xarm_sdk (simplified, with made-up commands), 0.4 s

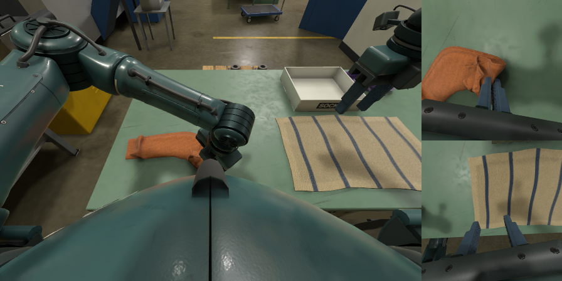R 371 -318 1020, 1 0 -100, 17 -99 0, 45. L 335 2 853, 23 21 -95, -71 -63 -32, 5. Base. Head 0 54. Camera 102 0 1263, 58 0 -81, 0 -100 0
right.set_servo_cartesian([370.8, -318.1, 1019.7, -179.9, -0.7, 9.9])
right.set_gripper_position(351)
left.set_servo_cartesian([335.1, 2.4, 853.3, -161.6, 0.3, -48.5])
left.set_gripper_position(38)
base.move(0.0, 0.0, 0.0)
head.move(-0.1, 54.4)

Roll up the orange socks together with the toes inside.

right.set_servo_cartesian([370.8, -318.1, 1019.5, -179.9, -0.7, 9.9])
left.set_servo_cartesian([357.4, 23.8, 874.9, -190.0, -0.3, -39.3])
left.set_gripper_position(0)
base.move(0.0, -0.1, 0.0)
